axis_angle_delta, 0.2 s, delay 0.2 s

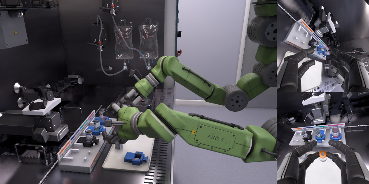R 633 -94 1030, 73 25 -63, 14 -97 -22, 30, tips 18 -23 147, 18 23 147, -18 15 145, -18 -16 146. L 622 121 1062, 72 -59 -37, 4 -49 87, 45, tips 18 30 146, 18 -31 147, -18 -30 147, -18 30 146. Base. Camera 421 731 1401, 16 -93 -34, -99 -16 -3

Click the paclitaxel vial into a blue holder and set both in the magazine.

right position: 0.0 1.7 1.6; rotation: 0.98 0.16 -0.14 23.9; gripper: 3.0; thumb: 0.0 0.0 0.0; index: 0.0 0.0 0.0; middle: 0.0 -1.8 -0.8; ring: 0.0 1.8 -0.8
left position: 0.0 -0.6 0.0; rotation: -0.98 0.15 0.16 9.4; gripper: 4.5; thumb: 0.0 0.0 0.0; index: 0.0 0.0 -0.1; middle: 0.0 0.0 0.0; ring: 0.0 0.0 0.0
base: 0.0 0.0 0.0
